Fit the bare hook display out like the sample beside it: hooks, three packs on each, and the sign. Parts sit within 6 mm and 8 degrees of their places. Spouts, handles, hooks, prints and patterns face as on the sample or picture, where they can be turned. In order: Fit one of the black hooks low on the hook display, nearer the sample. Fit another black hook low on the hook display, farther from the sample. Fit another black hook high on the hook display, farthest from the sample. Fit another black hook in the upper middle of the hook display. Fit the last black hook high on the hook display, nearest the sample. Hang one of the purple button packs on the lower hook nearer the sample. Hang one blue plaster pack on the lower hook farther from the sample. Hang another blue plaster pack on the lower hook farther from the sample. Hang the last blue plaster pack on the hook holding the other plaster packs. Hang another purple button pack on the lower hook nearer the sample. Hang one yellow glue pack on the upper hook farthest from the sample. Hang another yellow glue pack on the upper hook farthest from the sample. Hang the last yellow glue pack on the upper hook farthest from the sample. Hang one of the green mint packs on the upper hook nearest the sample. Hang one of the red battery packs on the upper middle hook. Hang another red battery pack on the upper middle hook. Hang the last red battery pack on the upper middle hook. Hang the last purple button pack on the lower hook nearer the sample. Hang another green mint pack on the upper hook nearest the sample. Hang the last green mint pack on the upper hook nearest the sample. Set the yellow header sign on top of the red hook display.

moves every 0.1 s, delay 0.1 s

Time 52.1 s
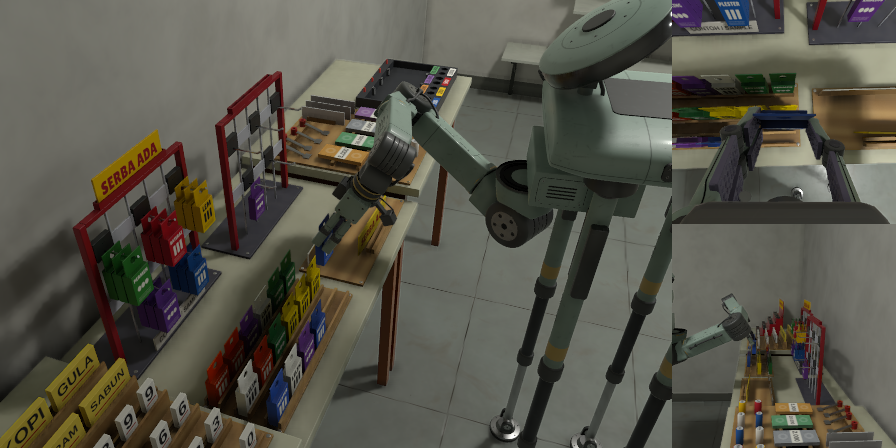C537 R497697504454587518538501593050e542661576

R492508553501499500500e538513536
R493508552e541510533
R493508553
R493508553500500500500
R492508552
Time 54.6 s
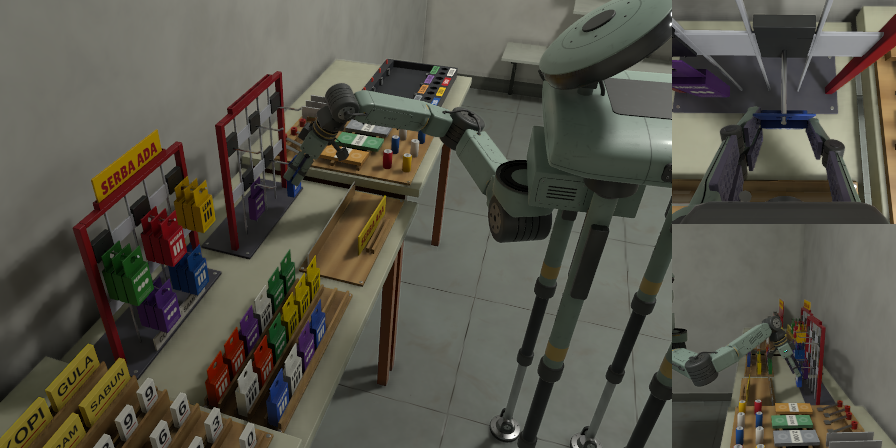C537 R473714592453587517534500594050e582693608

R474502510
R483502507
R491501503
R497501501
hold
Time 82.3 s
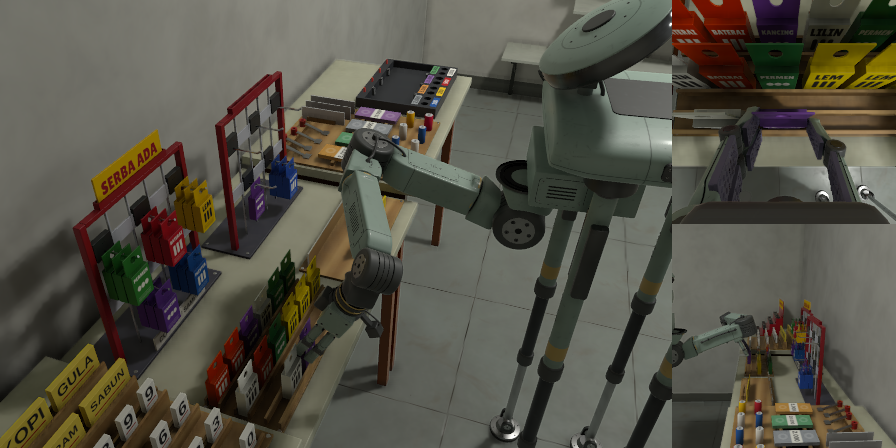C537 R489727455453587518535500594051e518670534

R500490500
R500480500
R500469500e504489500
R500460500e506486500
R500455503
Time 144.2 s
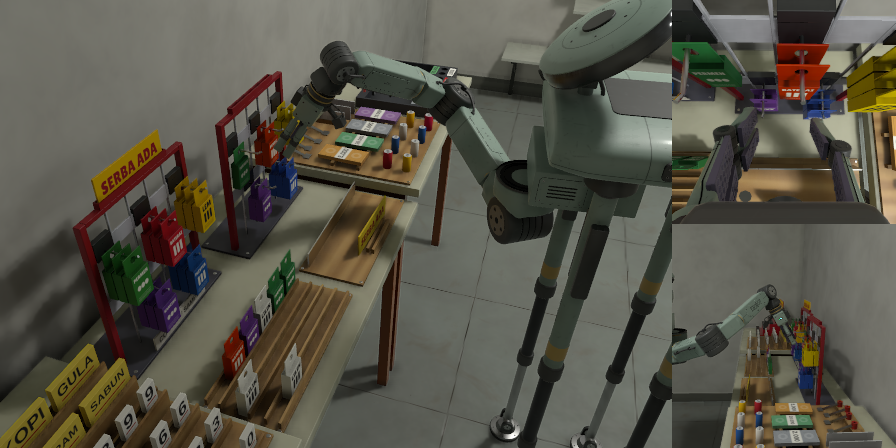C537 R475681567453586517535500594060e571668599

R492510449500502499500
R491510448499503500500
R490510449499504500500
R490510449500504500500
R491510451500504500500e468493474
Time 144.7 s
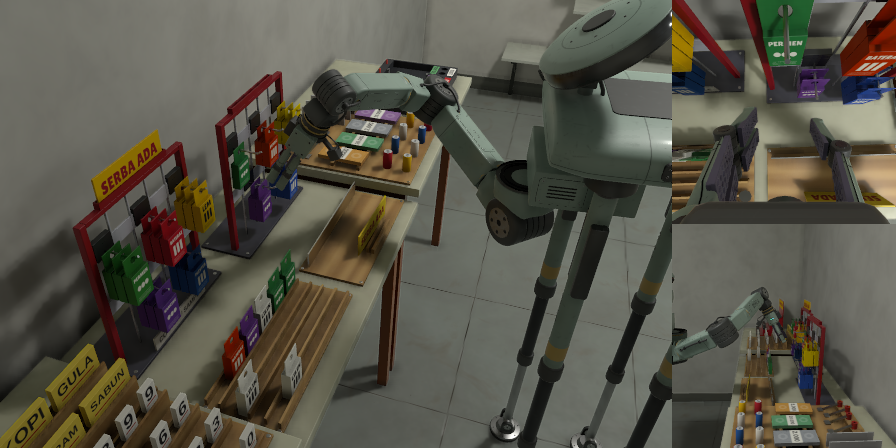C537 R470686539454587520540500592060e555662588

R491510449500504500500
R490510449499504500500
R491510449499504500500
R491510449500504500500
R491510451500503501500
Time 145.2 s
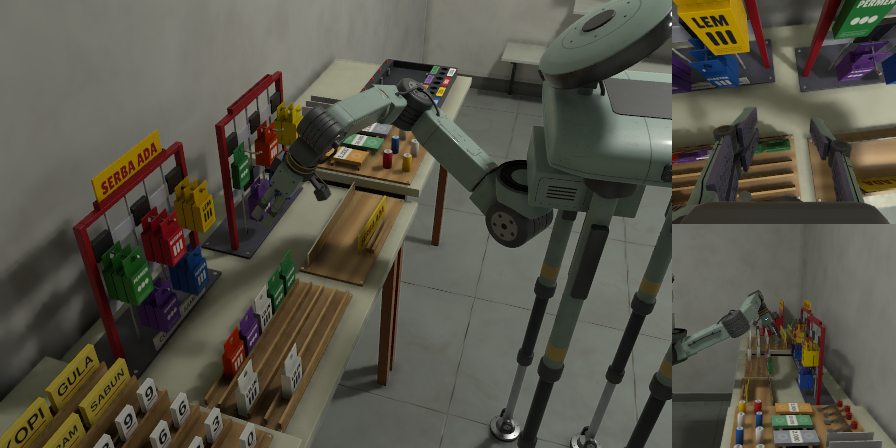C537 R466692511457587524547500588060e538658569

R491510449499503501500
R491510450499504500500
R491510449500504500500
R491510449500504501500e478506452
R491510449500504501500e480509451
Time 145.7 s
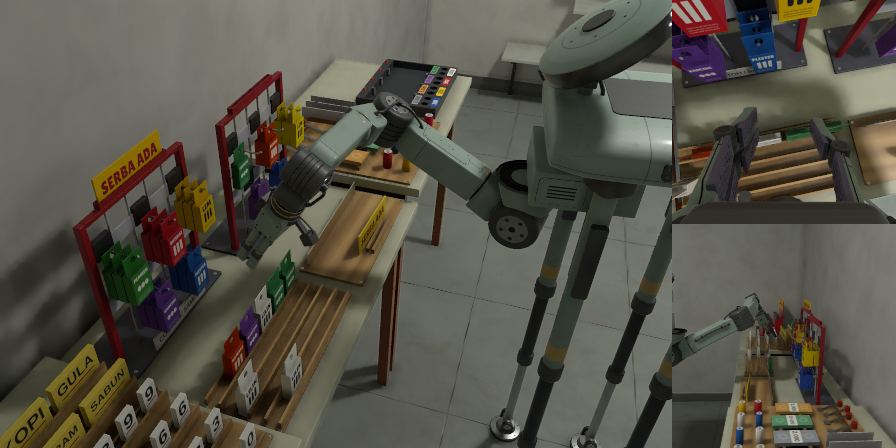C537 R461697483458587527554500584060e525658544

R490510451500503500500
R490511449500503500500
R491512451499503501500
R491514457499502501500
R491517464
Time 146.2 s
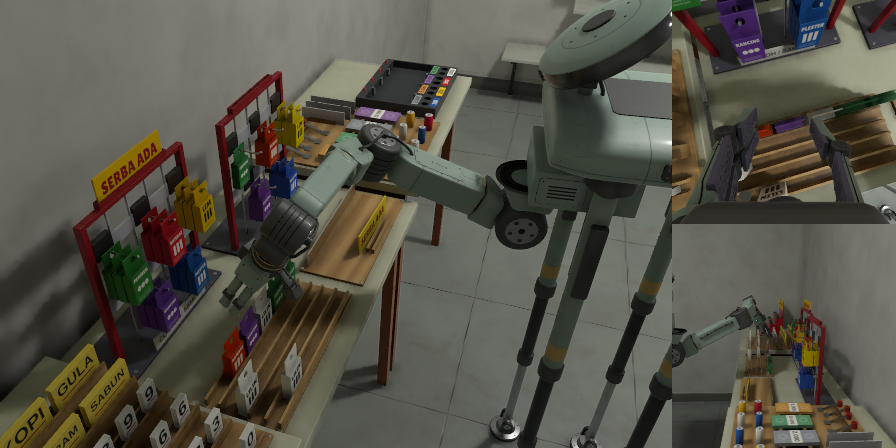C537 R456703456460587530560500580060e519664516

R493518477
R495517489
R497510497
hold
hold
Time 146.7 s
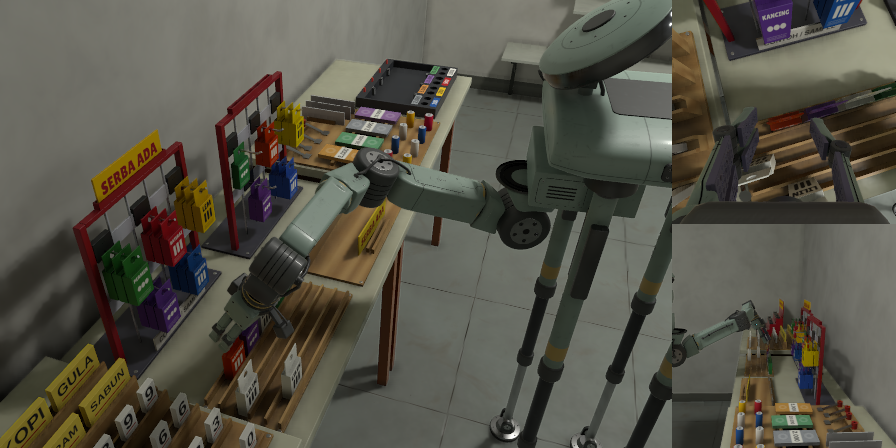C537 R453711447460587530560500580060e518668509

hold
R498511502500501500500
R497521503
R494524504
R492518503500499500500
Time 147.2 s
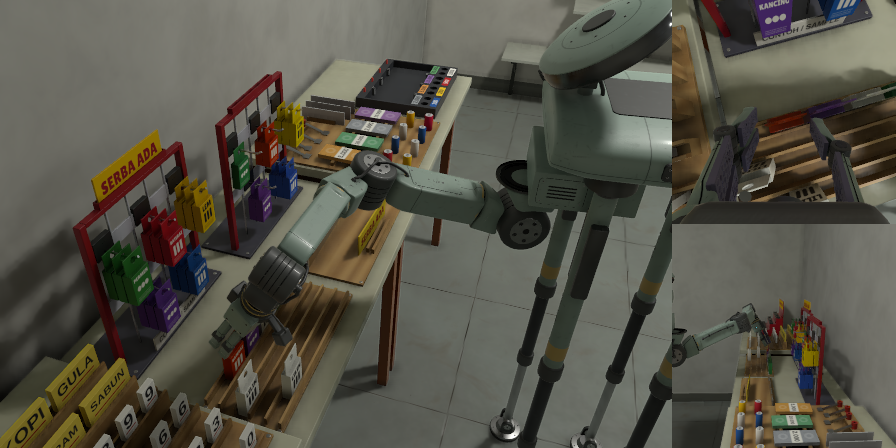C537 R452717448460587530561500579060e517670510

R496511500500492500500
R501505497500485500500
R503502496500481500500
R504504497500482500500
R504512499500488500500
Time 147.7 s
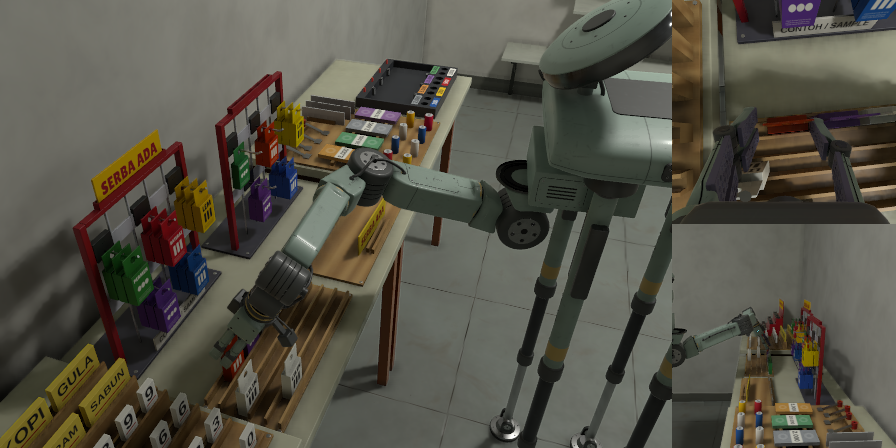C537 R451722447454586521542500591060e516671516

R504518500
R503514500
hold
R500500500
R500500500499500500490
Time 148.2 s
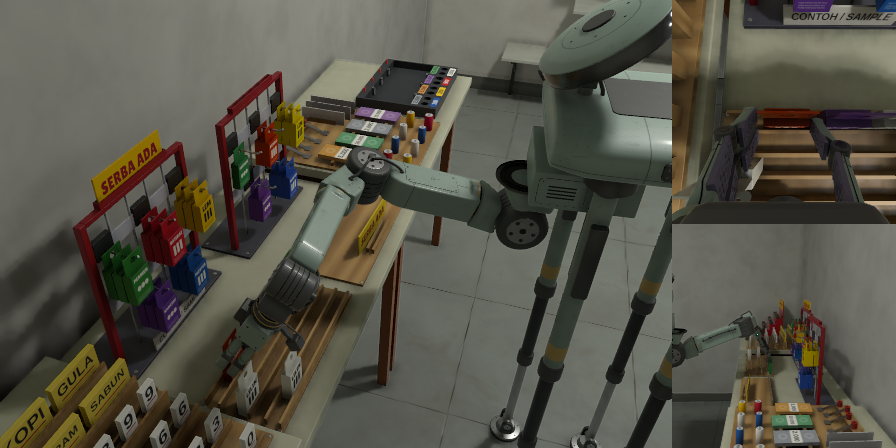C537 R453727447453586518535500594060e515673520

hold
hold
hold
R500499500
R500491500
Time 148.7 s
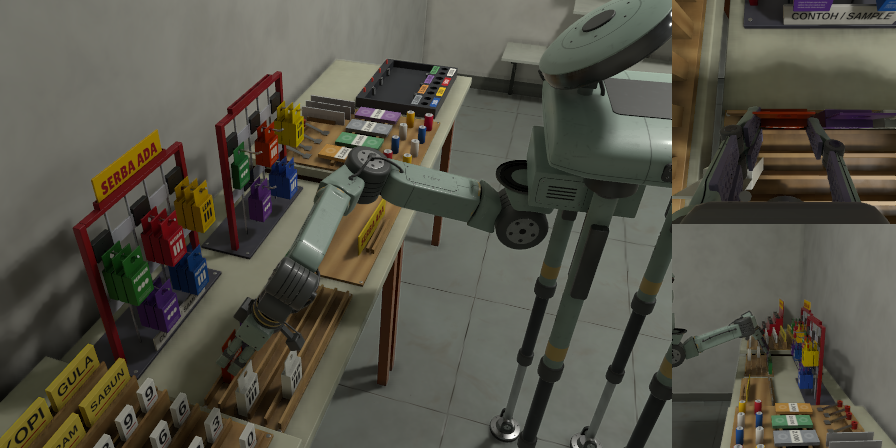C537 R453727447453587517535501594051e515673521

R500480500
R500467499
R500458500
R501451504
R502449510
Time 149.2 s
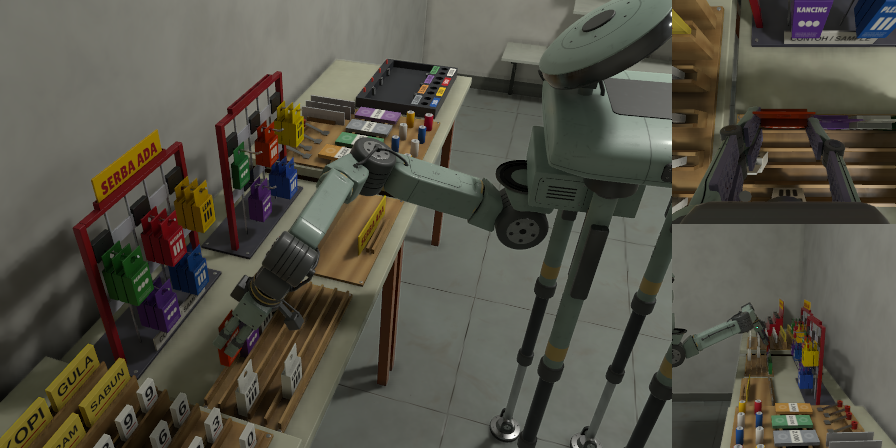C537 R453708448453587517535501594051e518665520

R505455522e508482514
R508465535e508486529
R509478546e505498541
R510488552e505504548
R511493554
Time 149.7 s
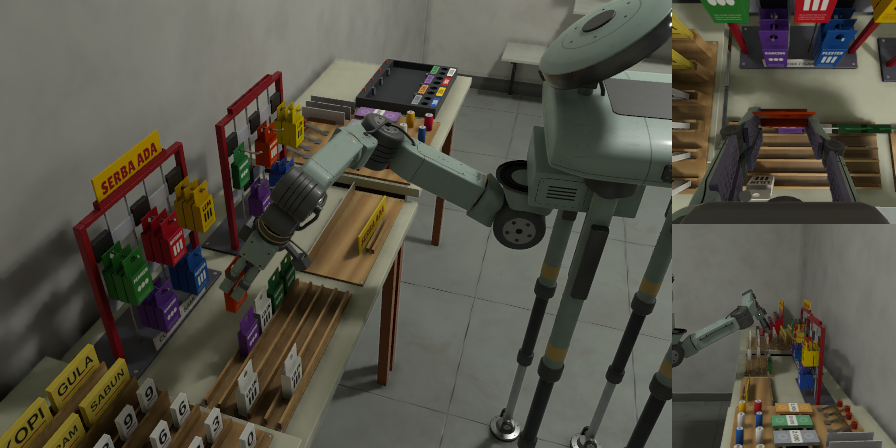C537 R457692465453587517535501594051e522659531

R512493554
R513493554501500499500
R512494553
R511494553
R511494553e523506541
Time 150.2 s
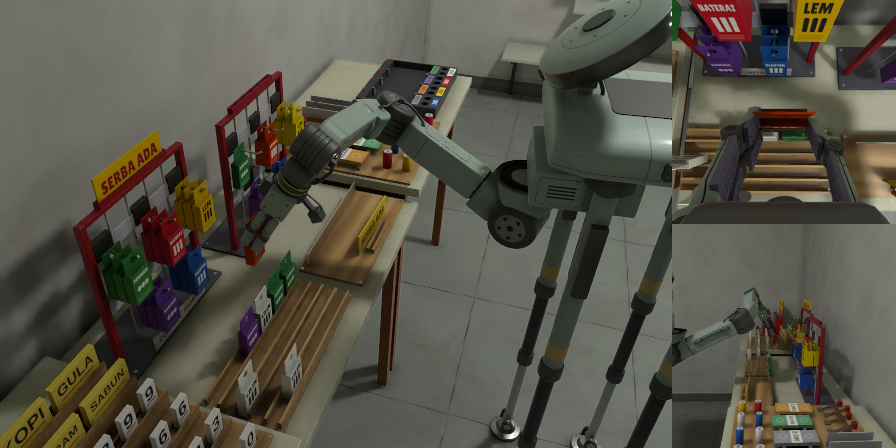C537 R463688494453586517535500594051e531659558

R512494554e525508540
R512493554e528507538
R511493553e528507534
R511493553e531506532
R511493554e536502530
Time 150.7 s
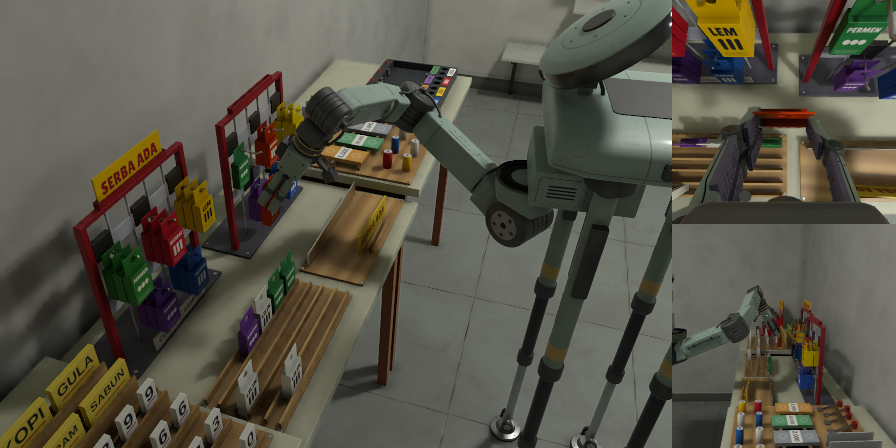C537 R469684523453587517535500594051e545663580

R511493552
R512493552
R511493552
R511493553
R510494552
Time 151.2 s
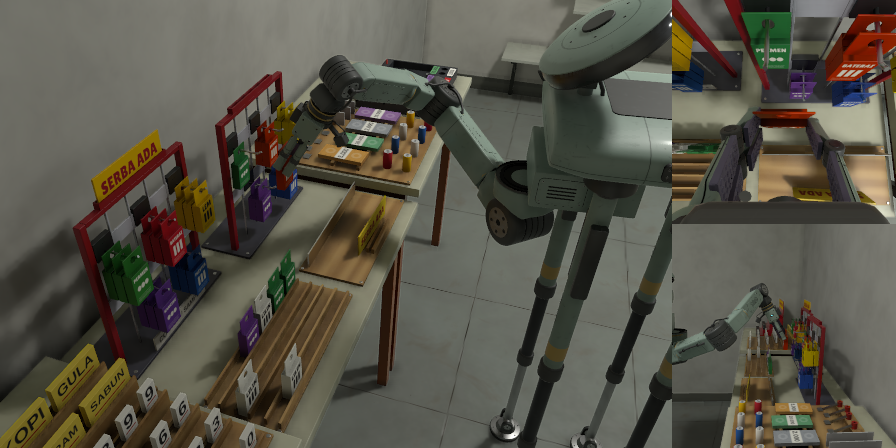C537 R476680555453587517535500594051e567667597

R505496549
R499499544500500500500
R494502531
R492504519
R494503509
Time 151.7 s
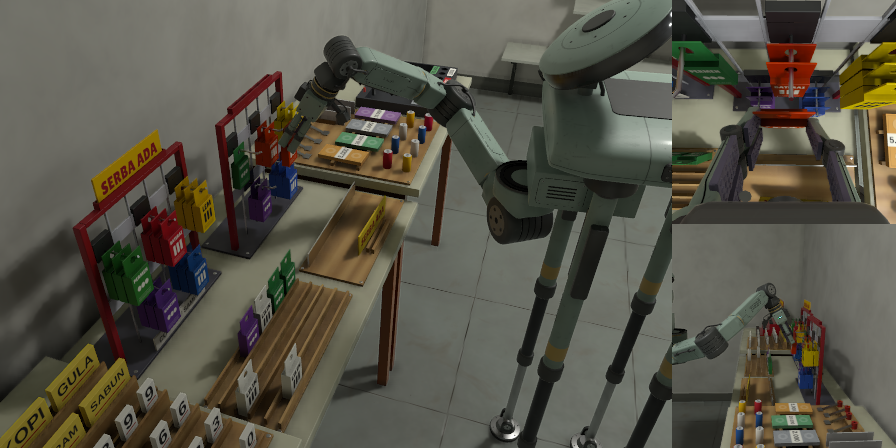C537 R475679575453587516534501594051e574671601

hold
hold
R500500500
R499501501
R494503503
R488506504
